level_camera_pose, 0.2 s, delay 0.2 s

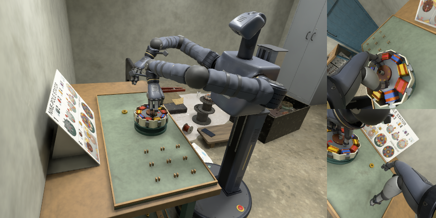R -84 453 1139, 0 100 -1, -73 0 -68, 96, tips 15 -12 123, 24 106 124, 6 106 126, -10 40 66, -21 39 59. L -15 519 908, 0 100 0, -28 0 96, 48, tips 15 -14 124, 24 -76 125, 6 -77 125, -10 -42 56, -22 -42 51. Base. Camera 628, 4 48 87, 100 -9 0
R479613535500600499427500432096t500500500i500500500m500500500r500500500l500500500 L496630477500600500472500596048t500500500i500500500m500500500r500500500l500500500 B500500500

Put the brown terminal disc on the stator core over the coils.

R479613535500600499427500432060t500525501i500477501m500479499l501500500 L496629477500600500472500596053t500504500i500497500m500497500l501500500
